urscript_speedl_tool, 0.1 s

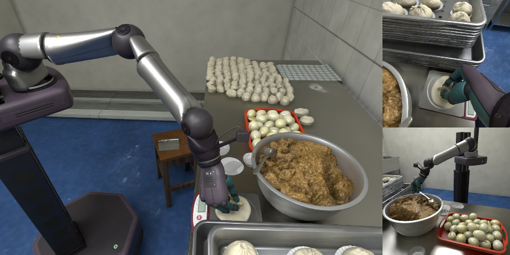R 102 525 380, 52 84 16, -22 31 -92, 0, tips 14 35 125, 16 56 126, 6 44 68, -10 42 60, -22 41 55. Camera 1424, -2 59 81, 100 3 0

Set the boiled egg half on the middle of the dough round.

speedl(in_tool([0.000, 0.000, 0.000, 0.00, 0.00, 0.00]), a=5)
rq_move(255)
set_thumb([0.000, 0.000, 0.000])
set_index([0.000, 0.000, 0.000])
set_middle([0.000, 0.000, 0.000])
set_ring([0.000, 0.000, 0.000])
set_little([0.000, 0.000, 0.000])
